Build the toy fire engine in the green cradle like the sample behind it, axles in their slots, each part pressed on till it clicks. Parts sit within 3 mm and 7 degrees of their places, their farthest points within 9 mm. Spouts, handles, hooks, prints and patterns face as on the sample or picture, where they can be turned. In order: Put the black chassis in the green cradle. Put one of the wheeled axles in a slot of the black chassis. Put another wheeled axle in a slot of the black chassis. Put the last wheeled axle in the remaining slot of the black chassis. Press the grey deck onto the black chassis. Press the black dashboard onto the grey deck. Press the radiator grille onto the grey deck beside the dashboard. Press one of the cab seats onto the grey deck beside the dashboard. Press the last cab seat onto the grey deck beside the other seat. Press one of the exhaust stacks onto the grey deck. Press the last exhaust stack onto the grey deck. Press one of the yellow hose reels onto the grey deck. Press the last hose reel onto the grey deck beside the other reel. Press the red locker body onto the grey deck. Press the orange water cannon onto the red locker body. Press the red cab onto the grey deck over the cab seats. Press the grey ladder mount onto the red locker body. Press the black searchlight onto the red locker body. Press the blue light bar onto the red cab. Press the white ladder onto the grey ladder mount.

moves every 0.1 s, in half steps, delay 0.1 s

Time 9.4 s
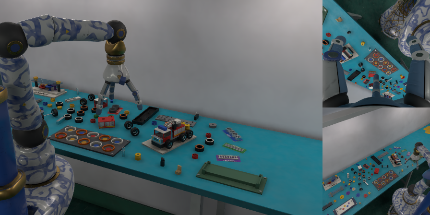C523 R464622543500600499402500517142t500418647i571541647m429541647e399556493

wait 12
Re500486500
R500502500e502478501
Re501472503
Re501470503
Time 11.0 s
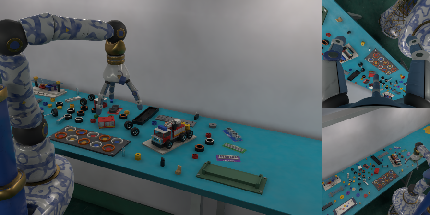C523 R464622543500600499402500517142t500418647i571541647m429541647e399554493

Re502466504
Re502460505
Re502458508
R502500501e504456509
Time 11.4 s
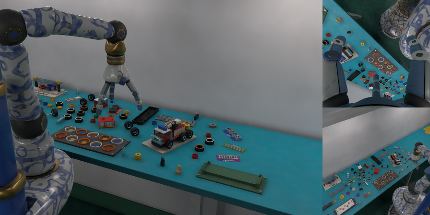C523 R464622543500600499401500517142t500418647i571541647m429541647e399546494

Re506456510
Re505454512
R499500502e503454515
Re505454516
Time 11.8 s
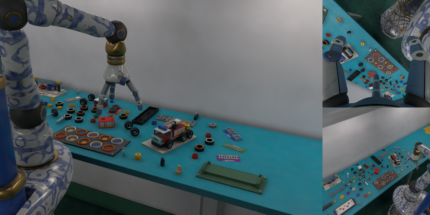C523 R464622543500600499402500517142t500418647i571541647m429541647e400537497

Re505454519
Re506454522
Re504460521
Re505466519
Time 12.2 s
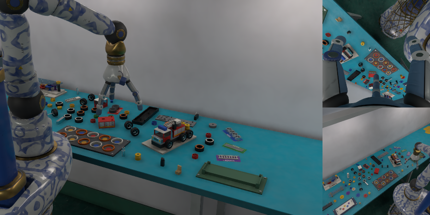C523 R464622543500600499402500517142t500418647i571541647m429541647e402527501

R500498500e503474515
R502496501e503480511
Re502488508
hold
